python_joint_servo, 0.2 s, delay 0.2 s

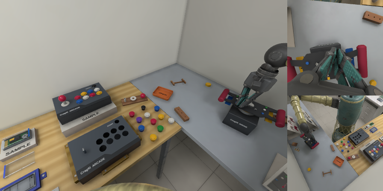R joints 123 52 60 105 115 82 93, 707 -269 155, -8 9 -99, 74 68 1, 7. Torso joints 518. Base. Camera 130 28 575, 71 26 -65, 34 -94 0
arm.servo_j([2.145, 0.907, 1.047, 1.830, 2.010, 1.423, 1.618])
arm.gripper.move(0.007)
torso.move(0.518)
base.move(0.000, 0.000, 0.000)

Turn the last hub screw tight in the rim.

arm.servo_j([2.188, 0.900, 0.988, 1.843, 2.004, 1.327, 2.208])
arm.gripper.move(0.004)
